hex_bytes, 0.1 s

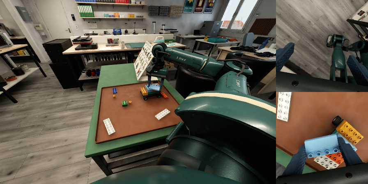R 105 318 480, 0 100 -1, -92 0 40, 62. L -407 274 -142, 0 100 1, 71 0 70, 110. Base. Head -44 37. Camera 1297, 0 60 80, 100 0 0

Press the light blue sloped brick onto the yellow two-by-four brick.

8078837F58057F29A285F800800800800800800000800800800800800
